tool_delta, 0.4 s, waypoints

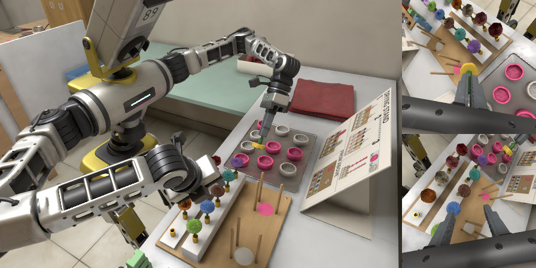R 0 479 425, 34 81 47, 85 -48 20, 54. L 172 491 652, -34 81 -47, -6 48 87, 5. Base. Camera 1489, -2 60 80, 100 4 0

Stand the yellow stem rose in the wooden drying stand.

R529554495458528500500 L536438497542529500501 B500500500
